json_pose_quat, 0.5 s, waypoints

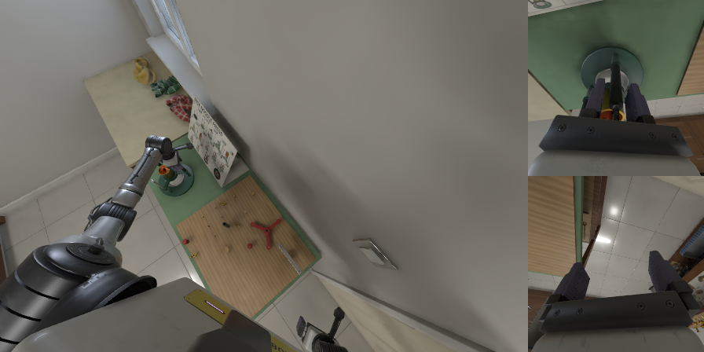R 50 -250 203, 0 0 -100, 0 -100 0, 94. L 358 588 163, -1 0 -100, -72 -69 1, 34. Base. Head 27 68. Camera 211 26 961, 33 17 -93, 46 -89 0
{"right": {"position": [0.050, -0.250, 0.203], "rotation": [0.001, 1.000, 0.000, 0.000], "gripper": 0.094}, "left": {"position": [0.358, 0.588, 0.163], "rotation": [0.003, 0.920, -0.392, -0.004], "gripper": 0.034}, "base": [0.000, 0.000, 0.000], "head": [0.476, 1.186]}

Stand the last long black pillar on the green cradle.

{"right": {"position": [0.051, -0.250, 0.203], "rotation": [0.001, 1.000, 0.000, 0.004]}, "left": {"position": [0.346, 0.559, 0.230], "rotation": [0.004, 0.920, -0.391, -0.002]}}
